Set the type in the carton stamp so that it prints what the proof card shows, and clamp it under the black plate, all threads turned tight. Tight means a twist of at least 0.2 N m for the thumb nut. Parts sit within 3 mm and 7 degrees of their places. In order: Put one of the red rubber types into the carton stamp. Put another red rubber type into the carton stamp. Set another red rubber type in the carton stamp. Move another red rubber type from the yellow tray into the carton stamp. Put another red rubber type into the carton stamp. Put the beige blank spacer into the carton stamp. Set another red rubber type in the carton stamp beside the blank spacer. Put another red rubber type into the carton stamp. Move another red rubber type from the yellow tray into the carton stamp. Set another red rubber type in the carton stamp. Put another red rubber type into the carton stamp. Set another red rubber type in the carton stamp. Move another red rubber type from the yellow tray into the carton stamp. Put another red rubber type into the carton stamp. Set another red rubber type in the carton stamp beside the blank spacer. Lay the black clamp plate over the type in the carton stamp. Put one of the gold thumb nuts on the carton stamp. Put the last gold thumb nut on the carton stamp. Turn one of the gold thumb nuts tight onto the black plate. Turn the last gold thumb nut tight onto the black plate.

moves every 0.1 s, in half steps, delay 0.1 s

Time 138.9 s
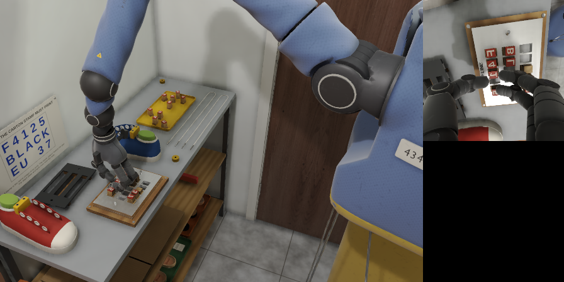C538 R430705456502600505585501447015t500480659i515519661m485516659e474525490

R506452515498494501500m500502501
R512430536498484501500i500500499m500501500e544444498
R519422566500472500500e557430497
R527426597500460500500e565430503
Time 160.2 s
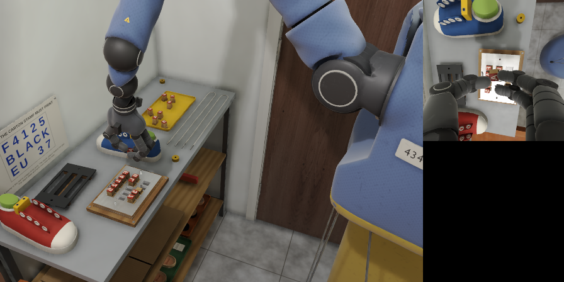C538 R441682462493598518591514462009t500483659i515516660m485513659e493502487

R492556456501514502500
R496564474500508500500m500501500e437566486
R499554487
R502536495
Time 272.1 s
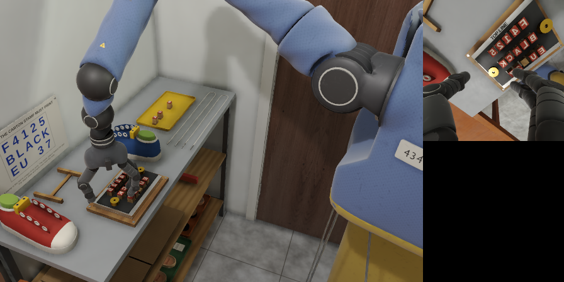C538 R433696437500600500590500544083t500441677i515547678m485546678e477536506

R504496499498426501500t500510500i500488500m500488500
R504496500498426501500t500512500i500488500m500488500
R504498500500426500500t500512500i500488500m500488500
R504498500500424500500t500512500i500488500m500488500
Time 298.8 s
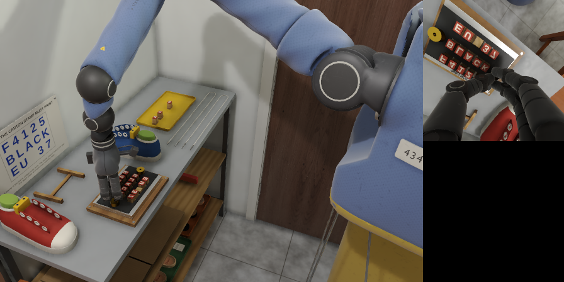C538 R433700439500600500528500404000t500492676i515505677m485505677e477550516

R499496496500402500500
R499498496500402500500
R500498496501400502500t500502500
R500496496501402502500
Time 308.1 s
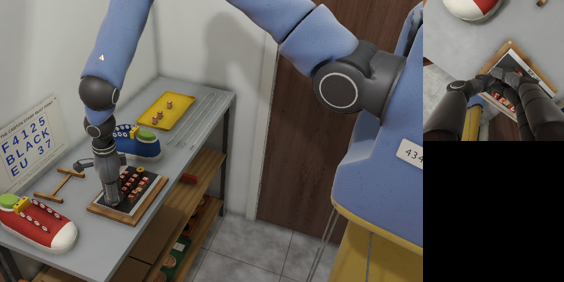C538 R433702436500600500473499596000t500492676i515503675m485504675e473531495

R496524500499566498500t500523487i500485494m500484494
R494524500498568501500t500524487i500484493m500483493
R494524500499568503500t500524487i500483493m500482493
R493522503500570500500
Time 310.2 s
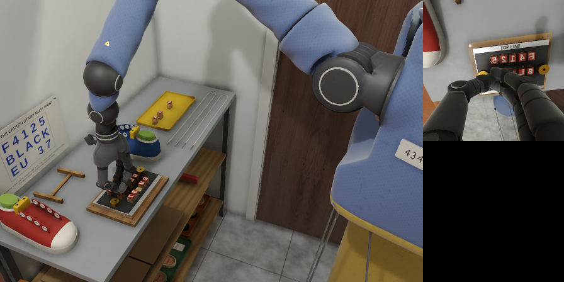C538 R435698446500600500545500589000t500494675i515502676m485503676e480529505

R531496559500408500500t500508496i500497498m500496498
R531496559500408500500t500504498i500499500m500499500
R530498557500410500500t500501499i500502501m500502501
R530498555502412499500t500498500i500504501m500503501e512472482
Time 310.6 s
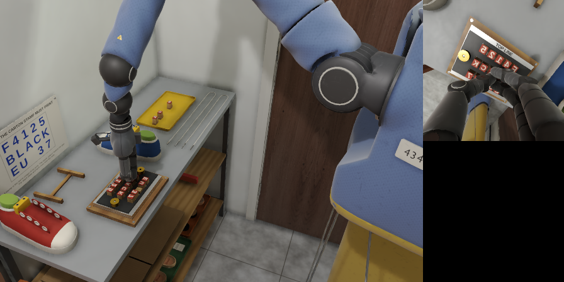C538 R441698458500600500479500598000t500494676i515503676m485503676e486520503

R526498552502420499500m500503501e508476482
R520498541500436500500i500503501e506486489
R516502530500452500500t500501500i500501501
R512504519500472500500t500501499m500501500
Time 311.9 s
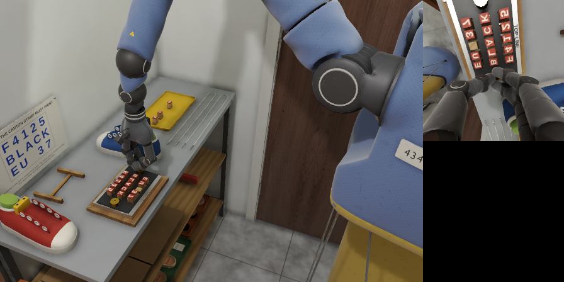C538 R448700471500600500419500558000t500493676i515506678m485506678e489513499

R499506496500576500500i500499500m500499500
R499506496498596501500
R497506497498600501500
R497506497500602500500
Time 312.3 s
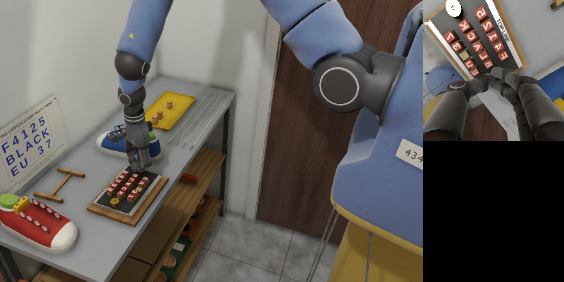C538 R447700471500600500451500587000t500492676i515505677m485505677e489516503

R497506497500600500500
R496506500498602501500
R496506500498602501500
R496506501500602500500
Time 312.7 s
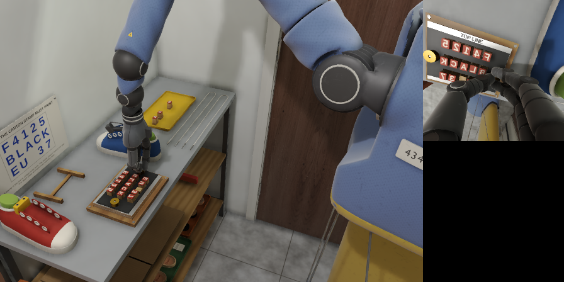C538 R446701471500600500522500598000t500492676i515504677m485505677e491520509

R496506501500600500500
R497506503501600502500
R498506505501602502500
R498506505500602500500
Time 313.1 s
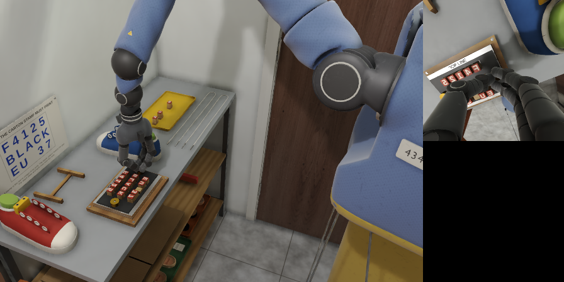C538 R445701472501600500576500564000t500492676i515504677m485505677e492524515

R498506505500602500500
R500504506501602502500
R502504506501602502500
R503506507500602500500
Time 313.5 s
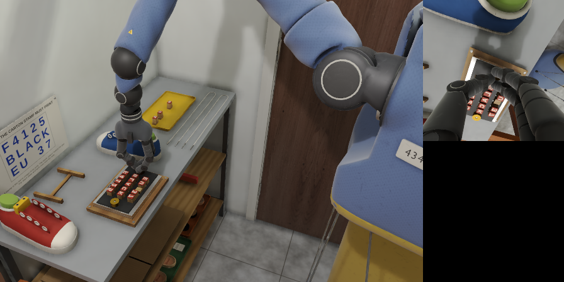C538 R445701473500600500599500487000t500492676i515505677m485505677e494528520

R505506507500602500500
R505504507500602500500
R506504504500602500500
R506506504500602500500
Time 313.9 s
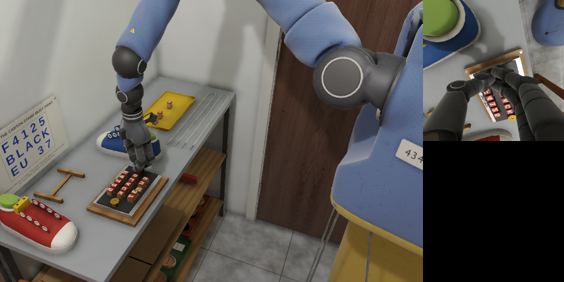C538 R445701473500600500564499423000t500492676i515505677m485505677e497531525

R508506503502600499500
R507504502502602499500
R507506502500602500500
R509506501500602500500
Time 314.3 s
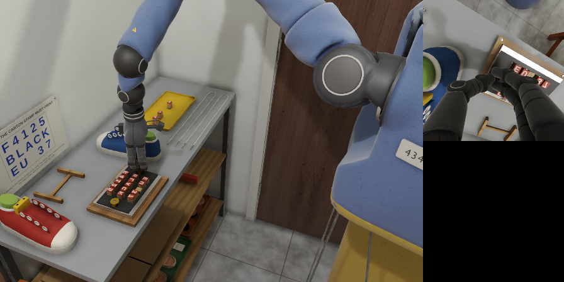C538 R446701474500600500496500400000t500492676i515505677m485505677e499535529

R509504501502598499500
R508504499502598499500
R506506498500598500500
R506504498500596500500
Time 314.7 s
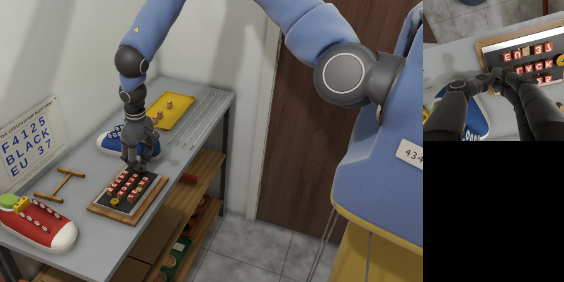C538 R447701473500600500431500428000t500492676i515505677m485506677e500538532

R505504496500598500500
R505504496500592500500
R504504499500562500500
hold
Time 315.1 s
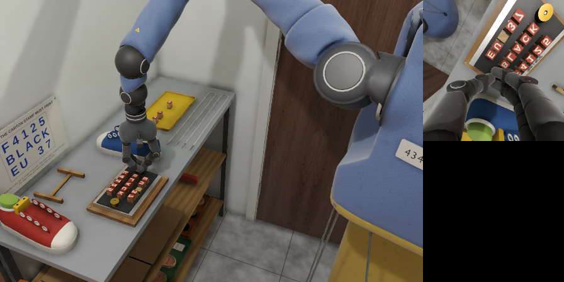C538 R448701473500600500401500488000t500492676i515504677m485505677e501541535

R504504500
hold
hold
R503498501
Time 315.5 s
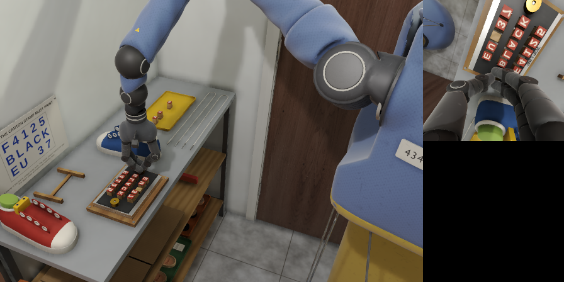C538 R448701472500600500400500499000t500492676i515504677m485505677e501542535

R503490501
R503486501500476500500
R503488503500438500500m500499500
R501494504500410500500
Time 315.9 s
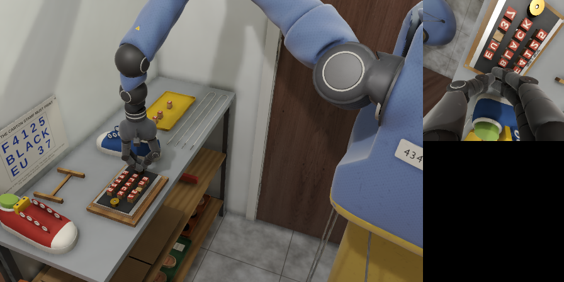C538 R448700473500600500401500486000t500492676i515505677m485505677e502541535

R500496504500402500500
R498496505500402500500
R497498503502402499500e489494489
R498498501500402500500
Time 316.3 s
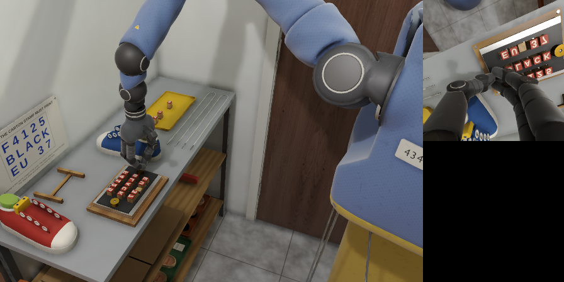C538 R447699474500600500434500425000t500492676i515505677m485505678e501536532

R498498501500402500500
R497496503500402500500
R497498499500402500500
R497498499500402500500
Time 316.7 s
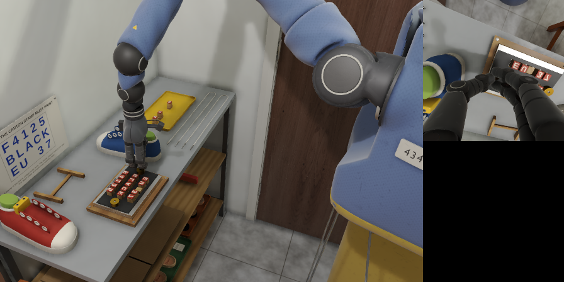C538 R446699474501600500501500400000t500492676i515505677m485505678e500534529

R497498497501402502500
R497496497501404502500
R499498496500402500500
R499496496500402500500
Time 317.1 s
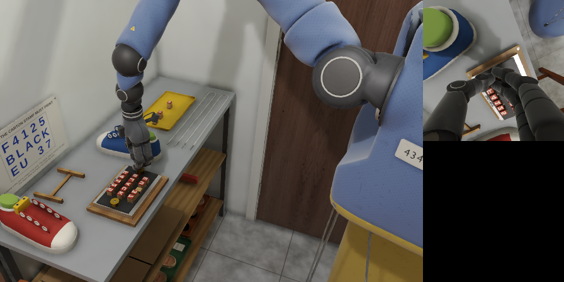C538 R445699474500600500567500426000t500492676i515505677m485505678e498530525

R499496496500402500500
R500496496500402500500
R502498495500402500500
R504498494500400500500t500503500
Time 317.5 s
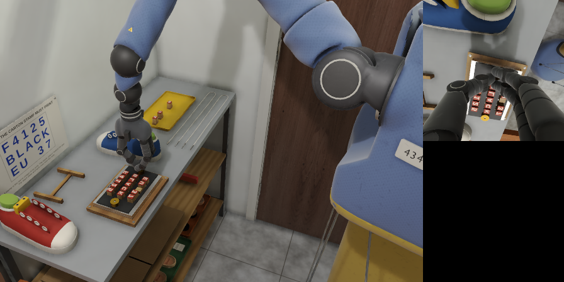C538 R445699473501600501599499489000t500492676i515505677m485505678e495527520

R504498494498402501500
R504498494498402501500t500502500
R505496496500402500500t500501500i500501500m500501500
R507496495501402502500
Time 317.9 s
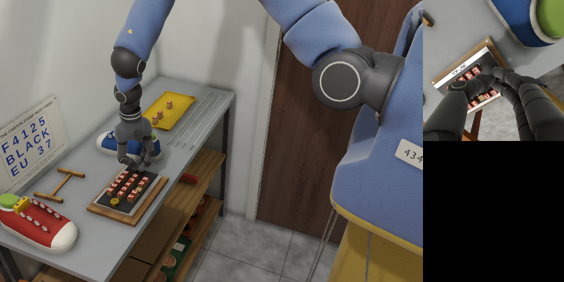C538 R445699471501600500581499558000t500493677i515506678m485506678e493523515

R507496497500402500500
R507498497500404500500i500499500m500499500
R508498499498402501500
R509498501500402500500
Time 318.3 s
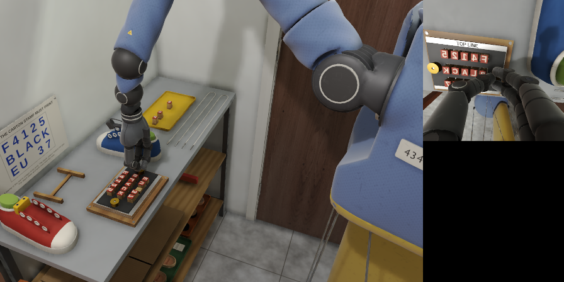C538 R446699471500600501523499597000t500493677i515507678m485507678e492520509

R509496501500400500500t500500499
R507496502500402500500
R508496503500402500500
R508498503500406500500t500501500
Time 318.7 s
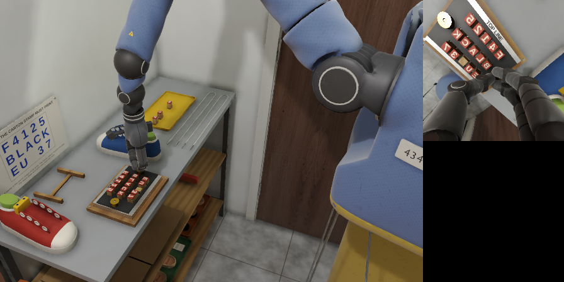C538 R447699471500600501452500588000t500492676i515506678m485506678e490516503

R505506502500434500500t500502500
R503514501
R502512499498528501500t500501500
R501508497498572501500
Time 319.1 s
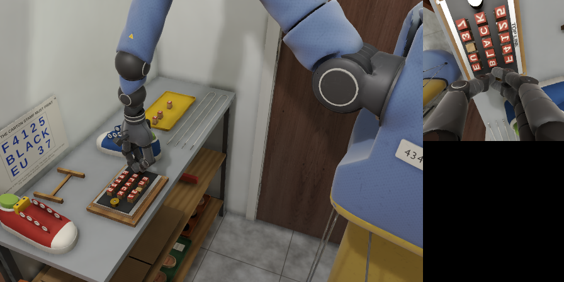C538 R447701471500600501424499565000t500492677i515505677m485505677e488515500

R499508498498596501500
R499508498499600498500
R499508498499600498500
R497508499500602500500
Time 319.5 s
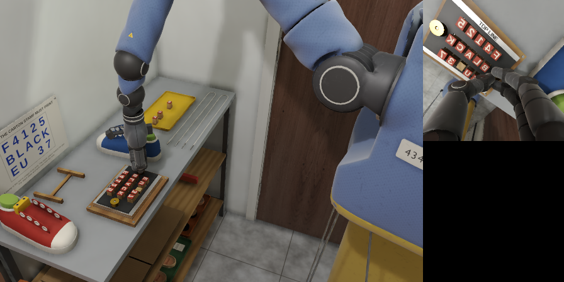C538 R446701471501600500481500598000t500492677i515505677m485505677e490518505

R497506499499600503500
R497506499499600503500t500503498i500499500m500499500
R498506501500602500500t500506497i500498499m500497499
R498506501500602500500t500510495i500494497m500493497
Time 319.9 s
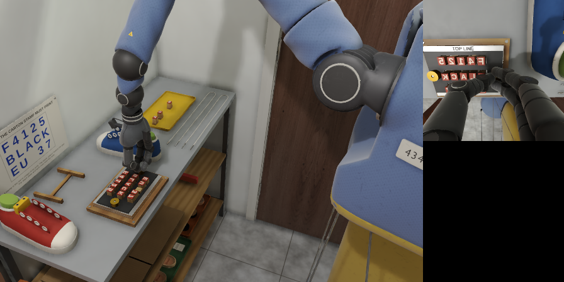C538 R446701471500600500551500586000t500493677i515505677m485505677e491522511

R498506501500600500500t500514493i500490496m500490496
R499506503498600501500t500517491i500488495m500488495
R500506504499602503500t500524486i500481491m500480491
R500506506501600502500
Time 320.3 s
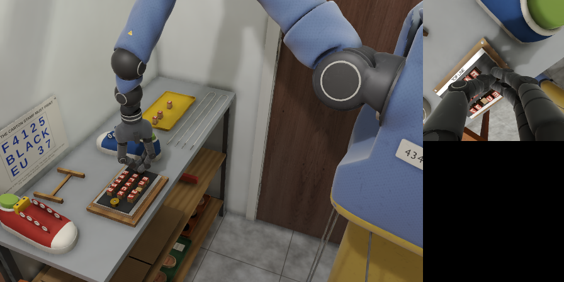C538 R445701472500600500595500531000t500494676i515504676m485504676e493525517

R500504506500602500500
R502504506500602500500
R502504506500602500500
R504504505500600500500
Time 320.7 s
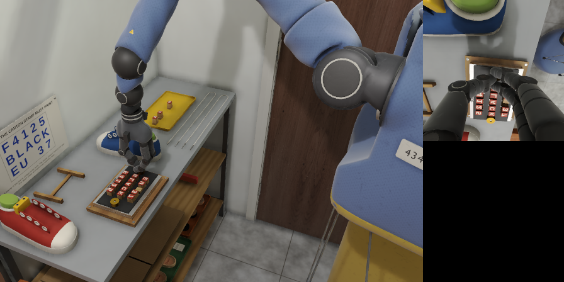C538 R445701473500600500591500459000t500495675i515503676m485503676e495529522

R506504504500600500500
R506504504500600500500
R508504503500600500500
R508504503500600500500
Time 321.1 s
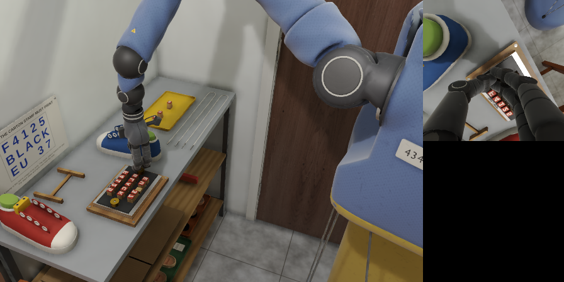C538 R446701474500600500541500409000t500495675i515502676m485503676e497532526

R507504502500600500500
R509504501499602498500
R508504499499600498500t500506497i500498499m500497499
R508504499500600500500t500523486i500483491m500483491
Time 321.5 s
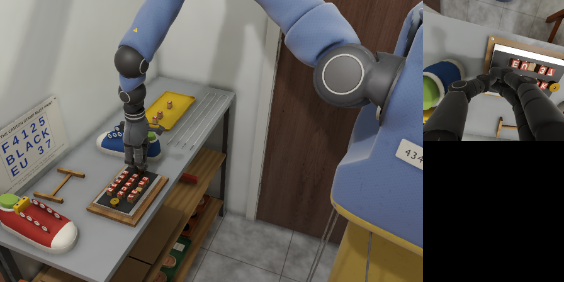C538 R447701474500600500470500404000t500495675i515502676m485503676e499535530

R507504497500602500500t500508496i500496498m500496498
R507504495500600500500t500511495i500494497m500493497
R507504495499602498500t500514493i500492496m500491496
R506504493499602498500t500515492i500491496m500490496
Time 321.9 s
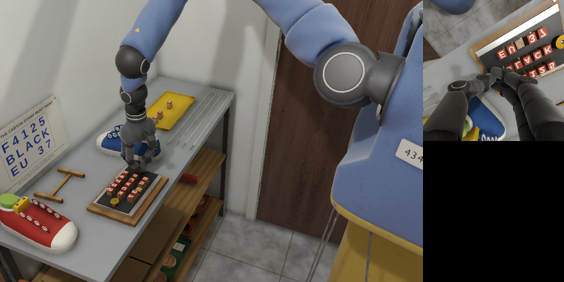C538 R448701473500600500415500448000t500494676i515503676m485503676e500539533

R504504494500594500500
R505504496500560500500t500524486i500483491m500482491
R503504497500524500500
Ri500483492
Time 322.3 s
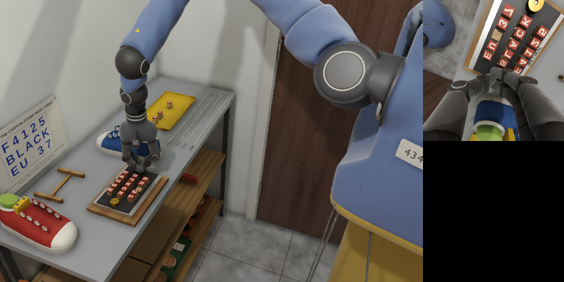C538 R448701473500600500400500499000t500495675i515502676m485502676e501542535

hold
R501502497
R502492499
R502484499500494500500
R502484499500460500500
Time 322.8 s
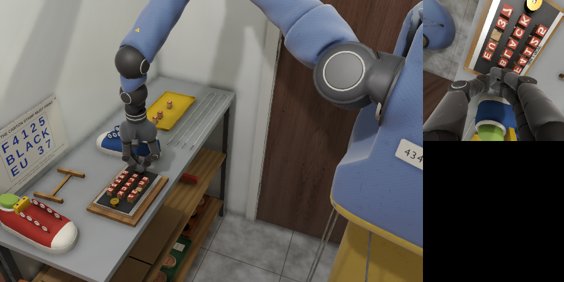C538 R448701473500600500400500499000t500495675i515502676m485502676e501542535

R503490503500424500500t500506497i500497499m500497499
R501496504500406500500e494492490
R500496504500402500500i500497499m500497499
R497498503500402500500i500496498m500496498
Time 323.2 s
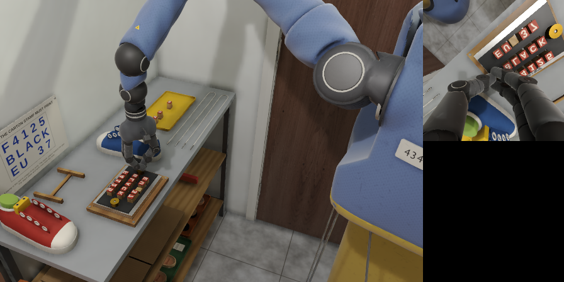C538 R448699473500600500415500447000t500494676i515503677m485503677e502538534

R497498503500402500500
R498498501501402502500t500506498i500497499m500497499
R499496503501400502500t500504498i500498499m500498499
R498496501500402500500t500501499i500501500m500501500
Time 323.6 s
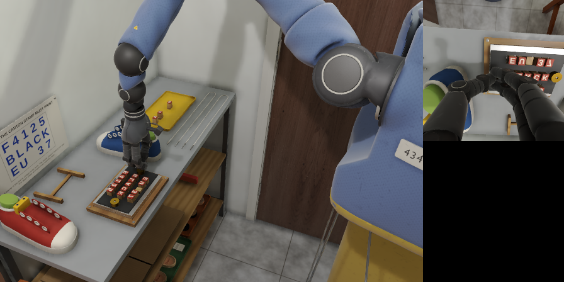C538 R447699474500600500472500404000t500494676i515503677m485504677e500535531

R496498500500402500500t500498500i500503501m500503501
R495498498500404500500
R497498497500402500500t500499500
R499496498500402500500m500501500
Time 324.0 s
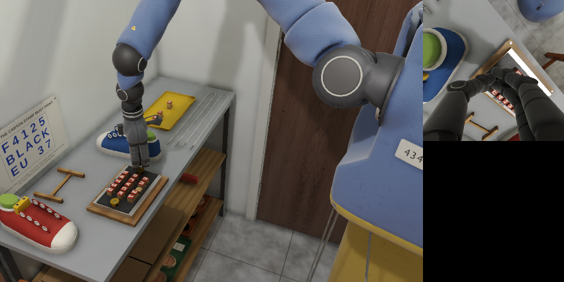C538 R446699474501600500543500410000t500493676i515505677m485505677e498531526

R499496496501402502500t500501500i500501500
R499496496501402502500
R500498494500402500500
R500498496500402500500
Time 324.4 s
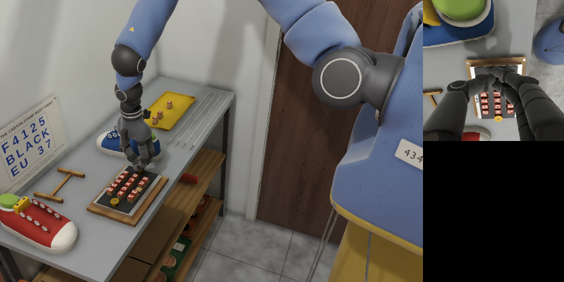C538 R445699473500600500592500461000t500493676i515506678m485506677e496528522

R502498495500402500500i500499500
R504496494500402500500m500499500
R504496494500402500500
R504498494498402501500
